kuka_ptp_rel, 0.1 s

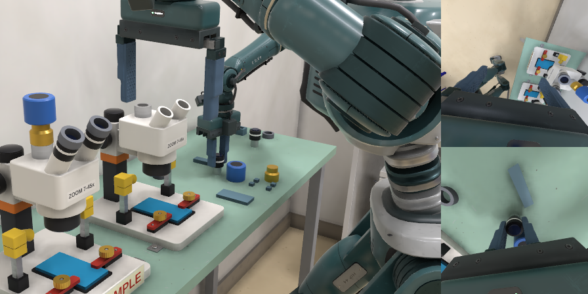R joints 80 67 -106 121 -107 71 91, 354 -281 20, 0 0 -100, -56 -83 0, 31. L joints 150 76 -118 113 -64 112 -71, 329 366 351, 1 0 -100, 94 -35 1, 110. Torso joints 361. Base. Camera 175 1018 541, 12 -93 -35, -99 -15 4

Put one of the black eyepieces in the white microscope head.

R: PTP_REL {A1 1.19, A2 0.51, A3 0.93, A4 1.16, A5 1.27, A6 1.66, A7 0.11}
R: GRIP(0.0)
L: PTP_REL {A1 0.03, A2 0.08, A3 0.01, A4 0.04, A5 -0.01, A6 0.04, A7 -0.01}
